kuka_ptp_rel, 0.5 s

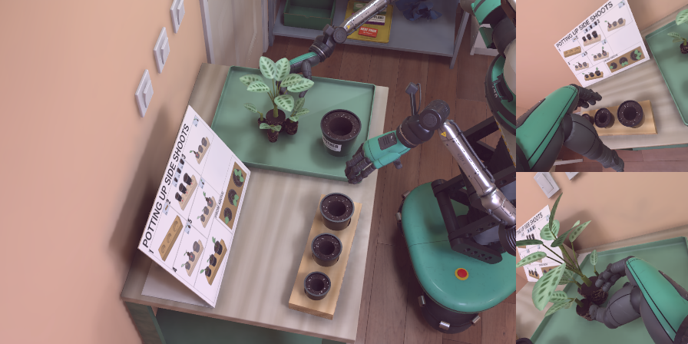R joints 72 62 -78 91 -65 11 -145, 639 -181 90, 22 88 -42, 97 -24 0, 31, tips 15 24 125, 24 70 125, 6 70 125, -10 40 66, -21 39 60. L joints 90 58 -51 112 69 -97 45, 511 229 265, 0 0 -100, -100 0 0, 96, tips 15 12 123, 21 -106 124, 4 -106 125, -13 -107 122, -28 -104 102. Torso joints 234. Base. Camera 849 1100 1561, -4 -57 -82, -99 12 -3

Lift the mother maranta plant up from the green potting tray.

R: PTP_REL {A1 -3.87, A2 -6.39, A3 5.52, A4 -8.71, A5 2.80, A6 0.69, A7 -3.96}
R: GRIP(30.7)
